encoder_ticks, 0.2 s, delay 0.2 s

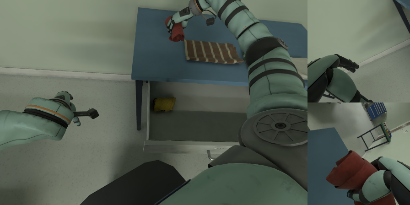R joints 57 69 -27 59 128 -88 -48, 610 -451 916, 20 -10 -98, 44 90 0, 14, tips 12 24 105, 18 50 105, 4 52 105. L joints 79 43 -77 128 72 -117 139, 450 50 863, 9 0 -100, -100 1 -9, 81, tips 13 11 103, 18 -88 105, 3 -89 106. Torso joints 193. Base. Head -30 50. Camera 156 -40 1296, 40 -32 -86, -49 -87 9
2694,2829,1744,2724,3504,1043,1502,14,12,24,105,18,50,105,4,52,105,2952,2537,1177,3503,2862,713,3628,81,13,11,103,18,-88,105,3,-89,106,193,0,0,2048,1706,2617

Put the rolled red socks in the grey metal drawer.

2566,2915,1777,2946,3506,1132,1594,0,13,30,104,17,46,104,4,49,105,2951,2538,1177,3503,2862,714,3627,80,13,11,103,18,-89,104,3,-89,106,193,0,0,2048,1707,2617
